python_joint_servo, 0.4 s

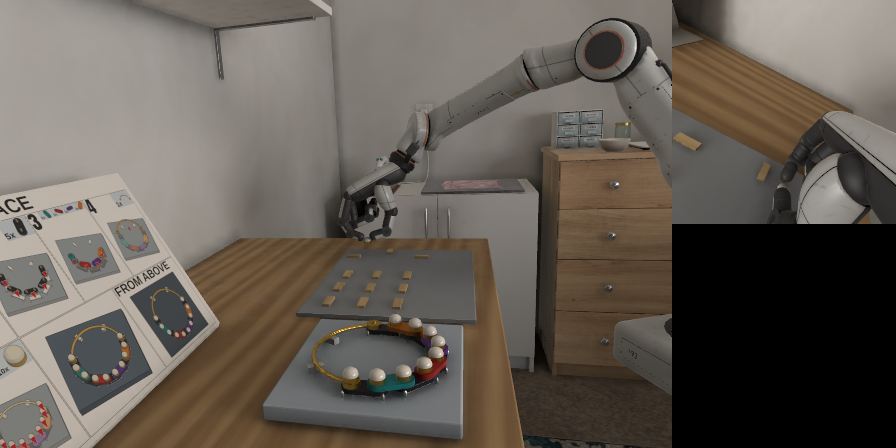R joints 55 27 86 26 52 -63, 552 -471 38, 9 18 -98, 91 -42 0, 2, tips 24 50 155, 26 82 157, 9 64 89, -14 59 80, -31 59 72. Torso joints 343. Base. Camera 812 626 334, -17 -96 -22, -98 18 -6
arm.servo_j([0.956, 0.469, 1.508, 0.450, 0.902, -1.099])
arm.gripper.move(0.002)
arm.move_thumb(0.024, 0.050, 0.155)
arm.move_index(0.026, 0.082, 0.157)
arm.move_middle(0.009, 0.064, 0.089)
arm.move_ring(-0.014, 0.059, 0.080)
arm.move_little(-0.031, 0.059, 0.072)
torso.move(0.343)
base.move(0.000, 0.000, 0.000)

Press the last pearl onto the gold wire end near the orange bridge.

arm.servo_j([0.856, 0.338, 1.613, 0.433, 0.950, -1.128])
arm.gripper.move(0.000)
arm.move_thumb(0.025, 0.059, 0.150)
arm.move_index(0.027, 0.073, 0.153)
arm.move_ring(-0.014, 0.061, 0.079)
